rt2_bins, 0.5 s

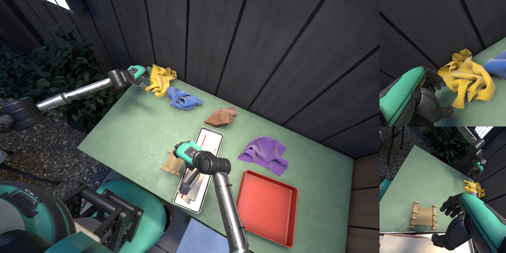R 394 -241 896, -2 0 -100, 34 94 -1, 52, tips 15 13 124, 21 81 125, 4 80 125, -12 81 121, -27 83 109. L 693 149 829, 23 2 -97, -97 -10 -23, 46, tips 15 -17 125, 21 -77 126, 4 -77 126, -13 -77 122, -28 -80 109. Base. Camera 238 -305 1560, 41 15 -90, 45 -89 5

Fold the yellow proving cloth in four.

0 128 128 128 128 128 128 116 128 128 128 128 128 128 128 128 128 128 128 128 128 128 128 129 126 101 126 151 155 156 128 126 128 128 131 128 128 131 128 128 128 128 128 128 128 128 128 128
